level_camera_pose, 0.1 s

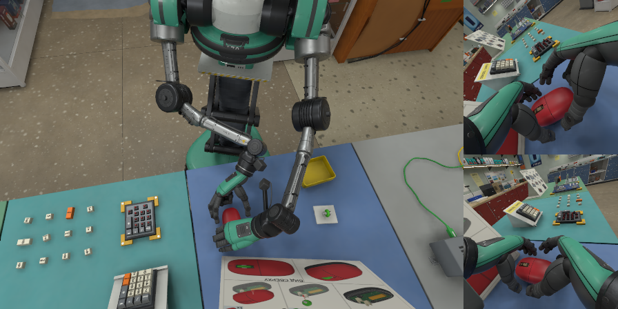R 27 777 210, 15 65 -74, -98 2 -18, 81, tips 15 -1 124, 24 95 126, 6 95 125, -10 40 66, -22 39 60. L 35 804 165, -3 100 5, 98 2 18, 81, tips 15 1 125, 21 -95 125, 4 -95 125, -12 -96 122, -28 -96 106. Base. Camera 1670, 3 88 48, 100 -3 0
R507694303515565426402502482081t500500500i500500500m500500500r500500500l500500500 L509701291497600505598502518081t500500500i500500500m500500500r500500500l500500500 B500500500

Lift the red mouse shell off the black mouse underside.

R507699303516565426402502481081t500501500r499500500 L509703291497600505598502518081m500499500
